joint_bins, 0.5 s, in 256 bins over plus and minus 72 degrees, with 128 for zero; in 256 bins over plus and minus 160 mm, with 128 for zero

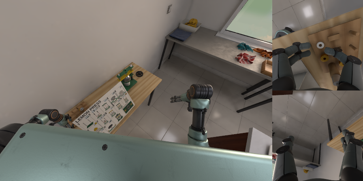R joints 0 7 126 1 -110 -89, 434 -282 264, 27 -11 -95, 1 99 -11, 126, tips 0 -75 146, 12 74 147, -12 74 147. L joints -37 60 84 64 -50 -151, 225 568 50, 0 0 -100, 82 58 0, 33, tips 0 26 129, 12 -24 130, -12 -25 131. Torso joints 895. Base. Camera 118 11 843, 53 6 -85, 12 -99 0

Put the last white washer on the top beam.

128 128 129 128 128 128 255 128 128 128 128 128 128 128 128 128 127 128 128 128 129 128 67 128 128 128 128 128 128 128 128 128 128 126 130 125
